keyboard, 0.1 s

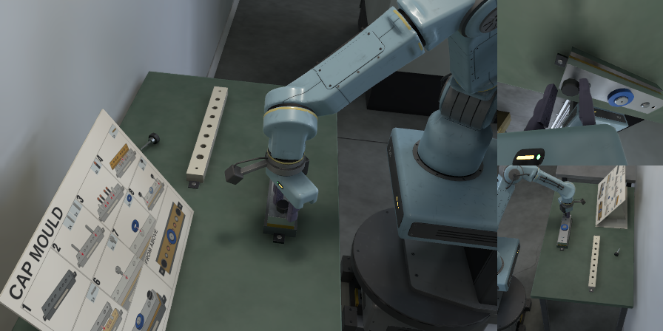R 91 654 651, 0 100 0, -49 0 87, 36. Camera 724, 3 66 75, 100 -5 0

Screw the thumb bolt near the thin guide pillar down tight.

> a2 s1 q12
